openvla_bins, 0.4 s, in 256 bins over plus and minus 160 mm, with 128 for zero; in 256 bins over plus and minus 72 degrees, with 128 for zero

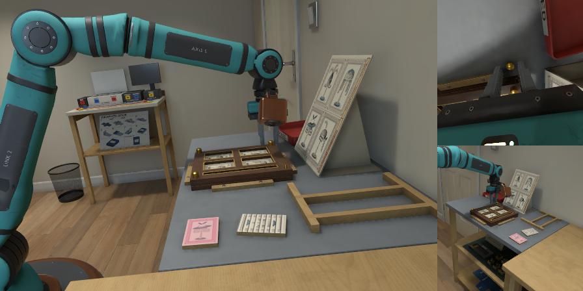R 153 -17 918, 11 95 29, 99 -11 -1, 30. Camera 293, -11 -95 -28

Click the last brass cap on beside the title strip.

129 137 130 128 128 128 70
